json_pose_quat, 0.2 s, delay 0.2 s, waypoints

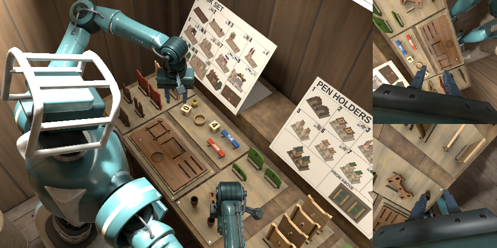R 269 -326 115, 0 1 -100, -71 -71 -1, 42. L 402 36 279, 0 0 -100, -73 69 0, 42. Base. Camera -95 -573 1191, 40 45 -80, 74 -67 -1
{"right": {"position": [0.269, -0.326, 0.115], "rotation": [0.004, -0.924, 0.382, 0.001], "gripper": 0.042}, "left": {"position": [0.402, 0.036, 0.279], "rotation": [0.001, 0.395, -0.919, 0.000], "gripper": 0.042}, "base": [0.000, 0.000, 0.000]}

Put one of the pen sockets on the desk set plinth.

{"right": {"position": [0.263, -0.363, 0.093], "rotation": [0.001, -0.951, 0.309, 0.001]}, "left": {"position": [0.363, -0.037, 0.219], "rotation": [0.002, 0.678, -0.735, -0.002]}, "base": [-0.001, 0.000, 0.000]}
